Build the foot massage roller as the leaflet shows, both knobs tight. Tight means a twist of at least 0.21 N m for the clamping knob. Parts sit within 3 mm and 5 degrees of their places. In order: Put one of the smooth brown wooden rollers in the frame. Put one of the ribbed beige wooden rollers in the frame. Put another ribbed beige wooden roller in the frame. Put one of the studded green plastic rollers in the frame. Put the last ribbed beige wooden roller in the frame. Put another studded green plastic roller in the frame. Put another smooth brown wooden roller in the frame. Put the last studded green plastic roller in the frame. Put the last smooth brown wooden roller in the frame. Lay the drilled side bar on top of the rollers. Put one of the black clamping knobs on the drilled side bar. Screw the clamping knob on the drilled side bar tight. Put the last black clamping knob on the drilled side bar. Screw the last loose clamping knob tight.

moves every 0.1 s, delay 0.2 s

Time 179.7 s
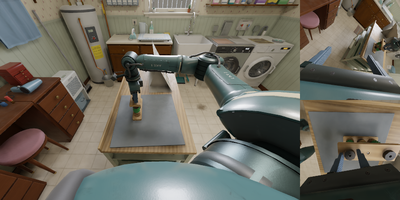C544 R483603356500600500452500588040e557547341 L374559244500564577589464530110e403579160 E468544

R500500500500445499500
R500500500500445500500
R500500500500445500500
R500500501500444499500e501496500
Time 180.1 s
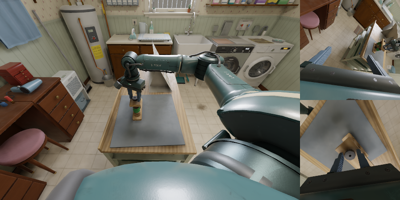C544 R483603356500600500406500535040e557547341 L374559244500564577589464530110e403579160 E468544

R500500500501444499500
R500500500500445500500
R500500500500445500500
R500500500500445500500
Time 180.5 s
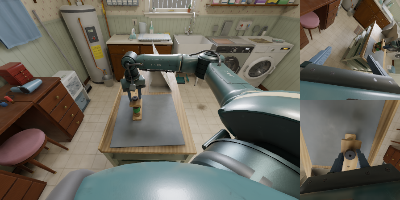C544 R483604356500600500416500446040e557546341 L374559244500564577589464530110e403579160 E468544

R500500500500457499500
R500500500500478499500
hold
hold
